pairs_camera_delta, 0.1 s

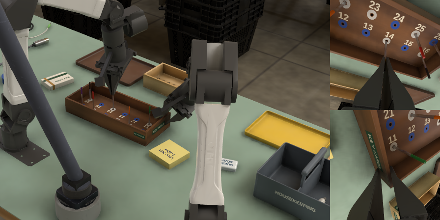R 1 25 1499, -40 44 81, -68 -73 6, 18. L -146 -53 1535, 4 70 71, -93 -23 28, 3. Camera 875, 5 -84 -54

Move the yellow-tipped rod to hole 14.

R: position x=+0 y=+0 z=+0 rotation rx=+0.0 ry=+0.0 rz=+0.0 grip=-1 | L: position x=+0 y=+3 z=+2 rotation rx=-0.4 ry=-0.4 rz=+0.5 grip=-3
